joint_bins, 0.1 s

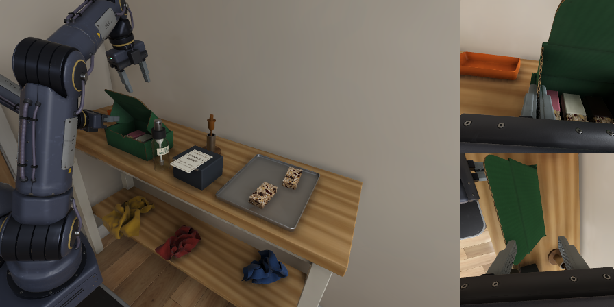R joints -44 28 -10 53 -20 95 -57, 489 -42 254, 28 3 -96, 96 -6 28, 65. L joints -22 11 15 134 -122 53 128, 473 98 99, 96 2 -29, 3 -100 2, 2. Torso joints 351. Base. Camera -54 -710 460, 76 42 -49, 51 -86 6

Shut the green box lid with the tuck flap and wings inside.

127 135 129 121 128 131 127 152 128 128 128 128 128 128 128 7 128 128 128 128
